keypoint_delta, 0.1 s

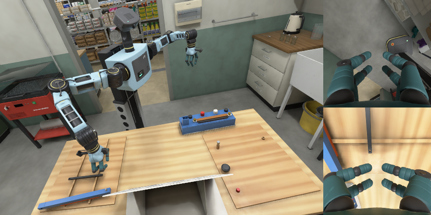R -396 692 492, 1 100 2, -5 -2 100, 17, tips 19 -17 109, 19 16 109, -19 17 109, -19 -17 109. L 169 537 1262, 0 100 0, -63 0 -78, 24, tips 18 20 131, 19 -20 131, -19 -19 131, -19 20 131. Base. Camera 770, -9 60 80, 99 14 0

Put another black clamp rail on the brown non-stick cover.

R445515490496501494496501503t500500500i500500500m500500500r500500500 L500500500503500503497500496i500500500m500500500r500499500 B500500500
